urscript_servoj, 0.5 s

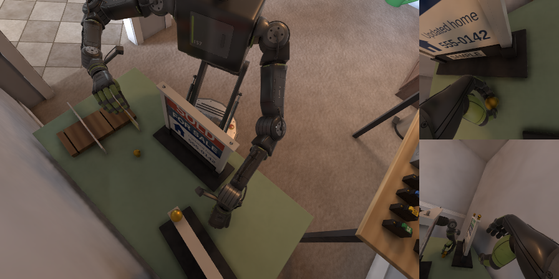R joints 19 67 -24 119 138 -19 -51, 455 -160 326, 33 74 -58, 54 36 76, 51, tips 15 14 124, 21 80 126, 4 79 125, -13 80 122, -27 82 110. L joints 54 24 -46 49 43 -71 21, 608 271 33, -35 -4 -94, -93 -10 35, 22, tips 15 -27 124, 24 -64 125, 6 -63 125, -10 -40 63, -21 -39 58. Torso joints 363. Base. Camera 756 210 961, -43 -8 -90, -38 92 10
servoj([0.3263, 1.1768, -0.4246, 2.0832, 2.4103, -0.3283, -0.8950]) # right
rq_move(121) # right
set_thumb([0.015, 0.014, 0.124]) # right
set_index([0.021, 0.080, 0.126]) # right
set_middle([0.004, 0.079, 0.125]) # right
set_ring([-0.013, 0.080, 0.122]) # right
set_little([-0.027, 0.082, 0.110]) # right
servoj([0.9444, 0.4195, -0.8055, 0.8566, 0.7464, -1.2404, 0.3607]) # left
rq_move(197) # left
set_thumb([0.015, -0.027, 0.124]) # left
set_index([0.024, -0.064, 0.125]) # left
set_middle([0.006, -0.063, 0.125]) # left
set_ring([-0.010, -0.040, 0.063]) # left
set_little([-0.021, -0.039, 0.058]) # left
set_torso([0.363])
set_base([0.000, 0.000, 0.0000])

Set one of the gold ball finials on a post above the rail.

set_thumb([0.015, 0.013, 0.124]) # right
servoj([0.9466, 0.4270, -0.8029, 0.8759, 0.7472, -1.2559, 0.3665]) # left
rq_move(236) # left
set_thumb([0.016, -0.038, 0.122]) # left
set_index([0.023, -0.058, 0.124]) # left
set_middle([0.006, -0.056, 0.123]) # left
set_ring([-0.010, -0.040, 0.059]) # left
set_little([-0.021, -0.040, 0.053]) # left
